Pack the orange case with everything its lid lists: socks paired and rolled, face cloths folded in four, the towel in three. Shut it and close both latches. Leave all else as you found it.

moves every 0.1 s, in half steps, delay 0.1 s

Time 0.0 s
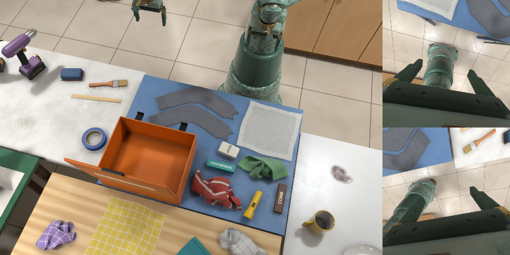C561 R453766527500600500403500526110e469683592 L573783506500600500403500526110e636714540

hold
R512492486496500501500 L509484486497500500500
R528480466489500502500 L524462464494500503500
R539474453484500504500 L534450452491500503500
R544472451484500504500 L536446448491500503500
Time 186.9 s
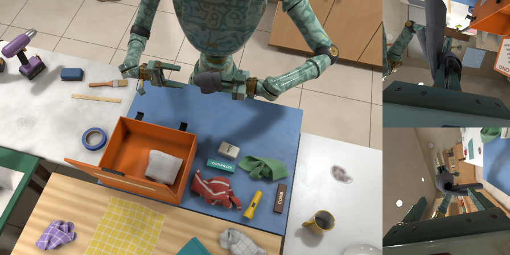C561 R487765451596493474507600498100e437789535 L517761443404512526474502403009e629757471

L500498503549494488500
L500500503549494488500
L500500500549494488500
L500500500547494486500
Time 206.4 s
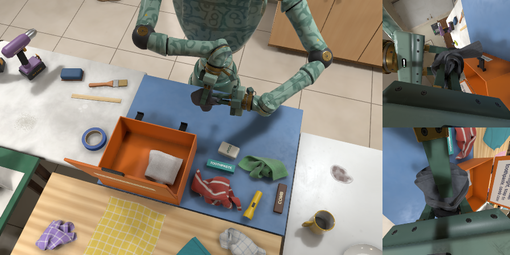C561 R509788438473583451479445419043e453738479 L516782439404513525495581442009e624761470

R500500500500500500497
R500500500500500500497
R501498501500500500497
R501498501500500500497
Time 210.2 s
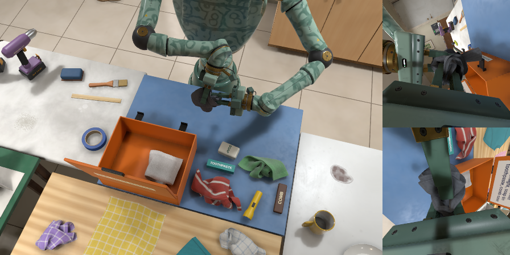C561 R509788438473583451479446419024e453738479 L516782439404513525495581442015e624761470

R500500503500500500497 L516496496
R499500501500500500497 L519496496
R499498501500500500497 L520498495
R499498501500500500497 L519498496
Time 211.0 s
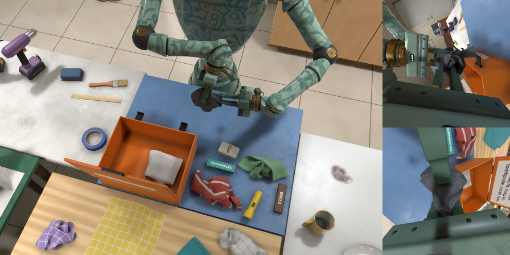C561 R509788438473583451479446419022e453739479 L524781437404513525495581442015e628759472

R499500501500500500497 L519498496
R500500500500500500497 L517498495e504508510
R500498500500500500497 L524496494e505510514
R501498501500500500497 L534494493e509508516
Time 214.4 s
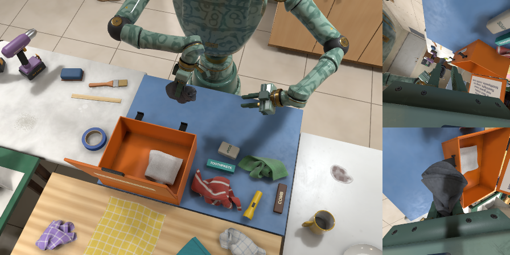C561 R482784444472590467476460412021e429733487 L547783434418552523485519403025e638753477

R469494507507502502500 L513504499475514491500
R467494506507502502497 L511504500475514493500
R466494507507500499500 L513504502476514492503
R466494507507500499497 L513504502478516491500
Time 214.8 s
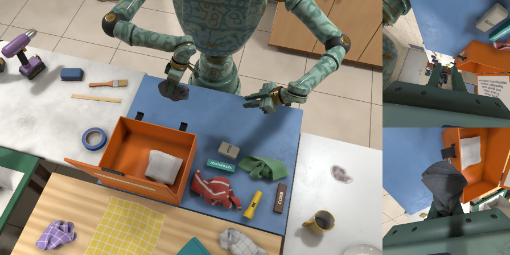C561 R474783446471592472475465410021e424731490 L550785434424562521474501403025e639751477

R466496504507500502500 L513506502478518491500
R467498503507502502497 L513506502479520489500
R466498504506502500500 L513506502481520491503
R466496504506500500497 L513506502481520491500
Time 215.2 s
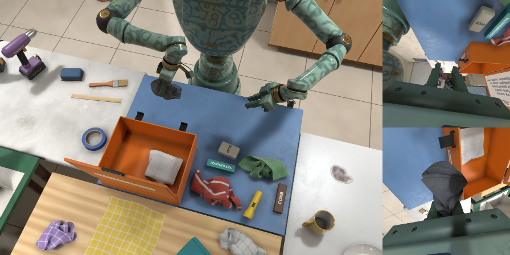C561 R467782447471593477474469408021e419730494 L553786434432570519461487409028e640750477

R469496505506500500500e482506516 L513504502481518491500
R481498504504500499497 L508502500489510494500
R494500503503500500500
R500498500501500501497
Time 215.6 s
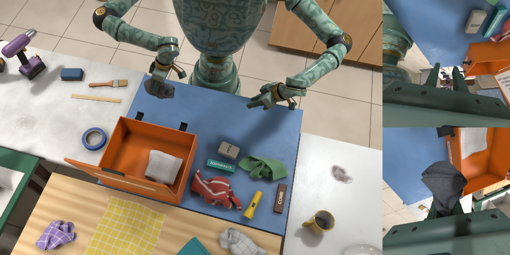C561 R460781448472594480474473407021e415731497 L555787434438577518449479416031e640749476

L500498500500500500500
hold
hold
R486498502501500499500 L504502502490508495500
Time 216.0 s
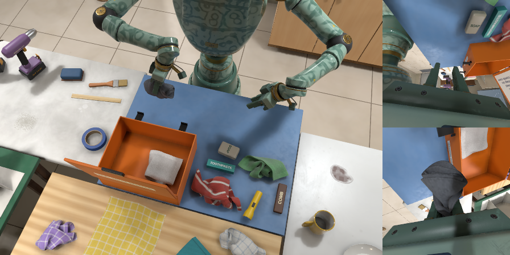C561 R460781448471594481475473407021e415731497 L555787434439577518449479417031e640749476

R472498505504502499500 L511506500482516492503
R464498506507502499500 L514506501479520489500
R466496504508500500497 L513504502479520489500
R466496504507500502500 L510504502482522489500
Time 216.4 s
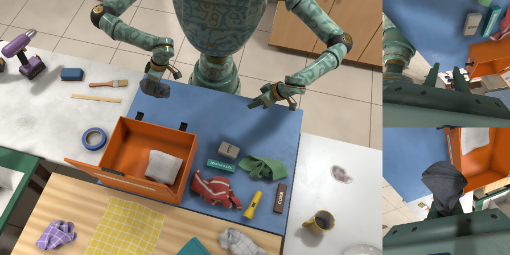C561 R455781448471594483474476407021e412731499 L557788434444582515440473425034e640748476

R466498502506500500500 L508508503485524490500
R463500501506502500497 L504508504486524488500
R465500503506502500500 L504506504486522488503
R466500502506500500497 L506504503486522488500
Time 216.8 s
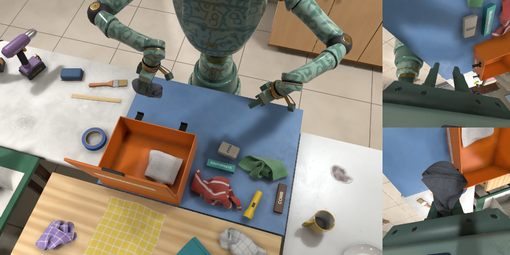C561 R447781448471595488473480406021e409730503 L559790435454588514425470440034e639748475

R467500503508500500500 L506506503486524488500
R466498502508500500497 L506506503485524490500
R466498502506500500500 L506506503485524490500
R467500503506500500497 L506506503486524488500e490508495
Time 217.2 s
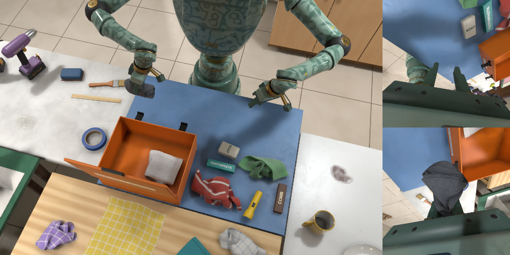C561 R440781449471595493473485405021e407730506 L560791435464593511414471458037e637748473

R465500503506502500500 L506506503486524488503
R465500500506500500497 L506506503488524487500
R465500500507500502500 L506506503491524487500
R465498500507500502497 L506506503493524487500
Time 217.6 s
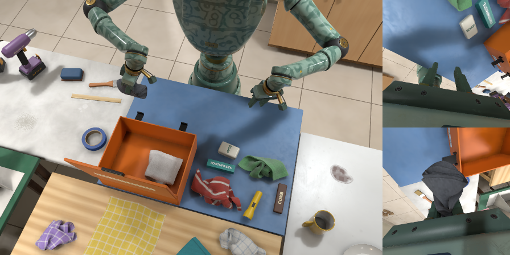C561 R432781449471596497473489404021e404730508 L561792436474596507405476478040e635749472

R466498499506500500500 L504506504493526487500
R466498499507500499497 L504506504493526487500
R466498499507500499500 L506506503492526486504
R466498499506502500497 L506506503492526486500
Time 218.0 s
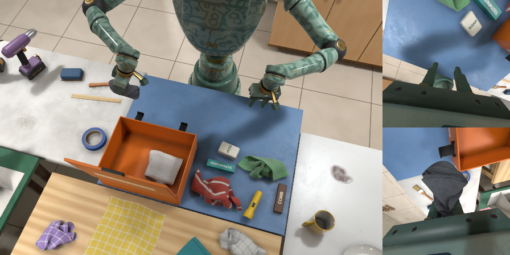C561 R424781448471596502473494404021e403729510 L562794436485599506401485499040e632749469

R465500500507502502500 L504508504493526487500
R465500500507500502497 L504506502493526487500
R467498500506500500500 L504506502493524487500
R479498501503500500497 L503502503496514493500
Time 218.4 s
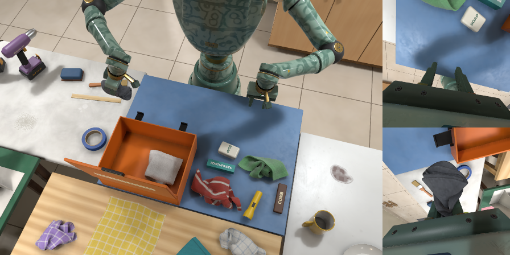C561 R416781448470595507472499404021e403729510 L563796437497600502402496520044e630750467

hold
R501500501500500500497
hold
L500500500
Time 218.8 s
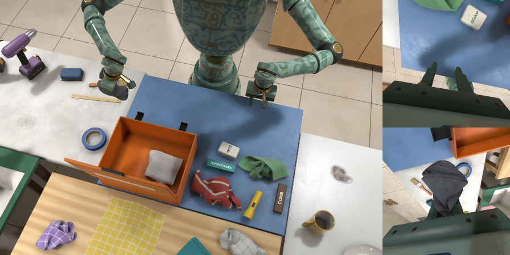C561 R414781448470595508472500404021e403729511 L564796437500600500403500526044e629750467

R500498500 B501501500
B504503500
B508507500
R501500499 B513511500
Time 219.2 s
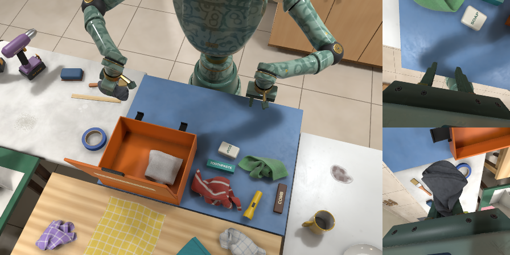C561 R414781447471595508472500404021e403729510 L564796436500600500403500526044e630750466

B517514500
B520516501
B522518501
B523520500
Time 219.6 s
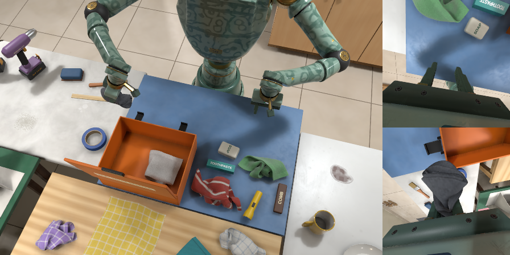C561 R419781437470595508472500404021e407729501 L569796426500600500403500525044e634750458

B525521500
B525521500
B524520500
B522519501
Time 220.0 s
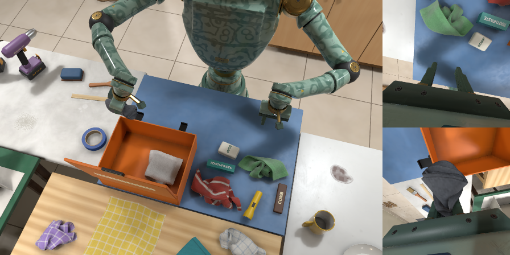C561 R425781424470595508472500404021e413729488 L575796413500600500403500526044e640750445

B520517501
B517514500
B513511500
B508507500
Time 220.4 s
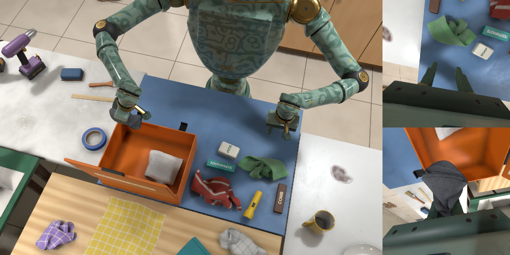C561 R430781414470595508472500404021e418729478 L580796403500600500403500525044e645750434

hold
hold
hold
hold
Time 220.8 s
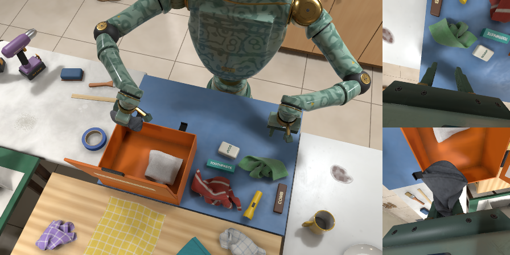C561 R430781413470595508472500404021e419729475 L580796402500600500403500525044e646750432

hold
hold
hold
hold
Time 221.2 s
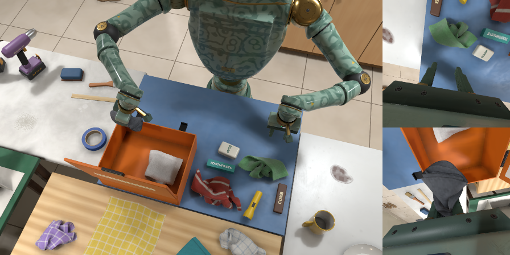C561 R430781412470595508472500404021e419729475 L580796402500600500403500525044e646750432

hold
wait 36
R498522486490500504500
R495546472479500506500
R494556467476500506500
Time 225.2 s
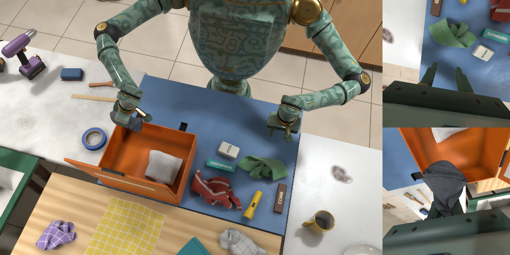C561 R430783411469595505472496404021e420731475 L580796402500600500403500525044e646750432

R494556467476500506500
R496554466474500508500
R496552466474500508500
R495548472476498506500
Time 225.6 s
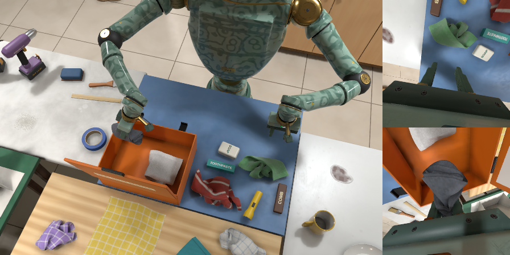C561 R429795404464593488472478407021e421740477 L580796402500600500403500525044e646750432

R495544477479498506497
R495542480480500505497
R497542479480500505497
R497542479479500506497
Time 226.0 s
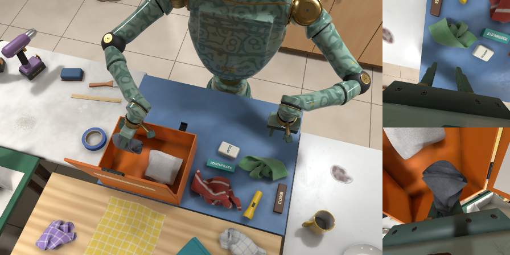C561 R428806398461588474474462411021e422746479 L580796402500600500403500525044e646750432

R495542483481500506497
R495542488486498505497
R496542493489498502497
R496542496491500503497
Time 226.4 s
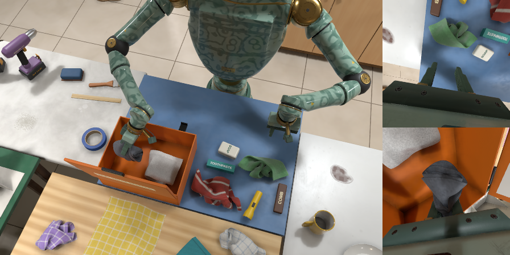C561 R426815394457582463476450417020e424752480 L580796402500600500403500525044e646750432

R497540497493500501497
R499524499496500501497
R500506500499500501497
R500498500500500500497
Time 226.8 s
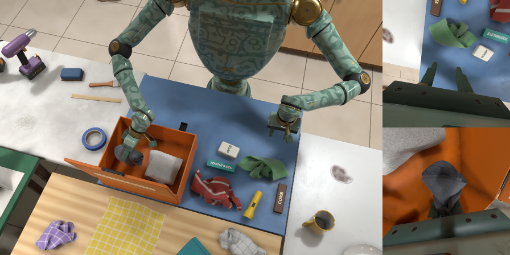C561 R426824393456580459476446419020e426755480 L580796402500600500403500525044e646750432

hold
R500498500499500501497
hold
hold
hold
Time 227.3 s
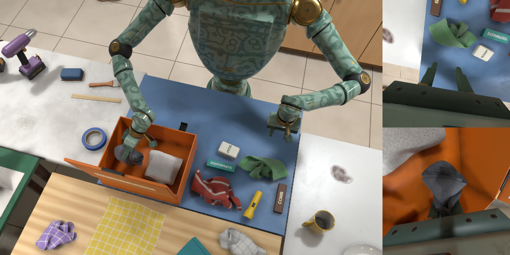C561 R426823393456580459477446419020e427756480 L580796402500600500403500525044e646750432

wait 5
R500508506501500499500
R500516508
R503518509504500499500
R503518509506500497500
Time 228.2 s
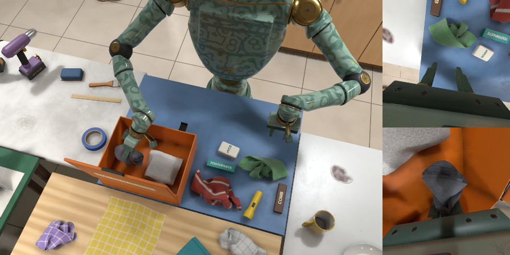C561 R426826394456581460476447419020e427756480 L580796402500600500403500525044e646750432

R502520511510500496500
R504520516516500496500
R505518517520500495500
R505518520519500494500
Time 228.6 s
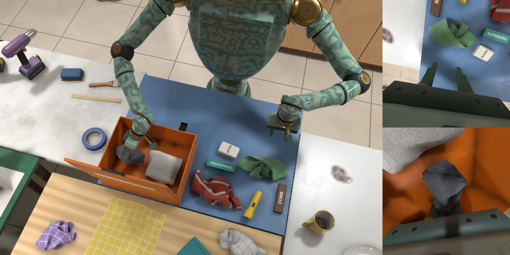C561 R426831397459585468475456414020e428757479 L580796402500600500403500525044e646750432

R505512523521500494500
R508508526526500492500
R508504526526500492500
R508504526526500492500
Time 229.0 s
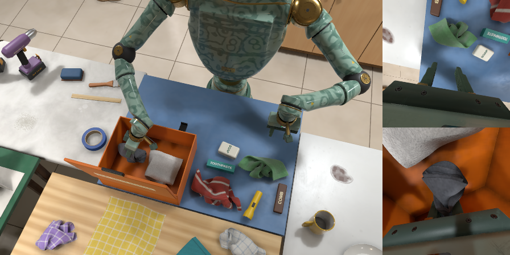C561 R428833402463592484473473408020e430757476 L580796402500600500403500525044e646750432

R506500524527500491500
R506498524527500491500
R508498523526500492497
R506498521524500494497e516492477
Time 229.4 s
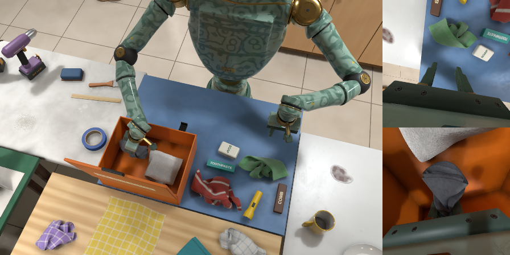C561 R429833407469595502472493404020e432756473 L580796402500600500403500525044e646750432

R505498514516500496497e509492483
R501498504506500497497
R500500503501500499497
hold
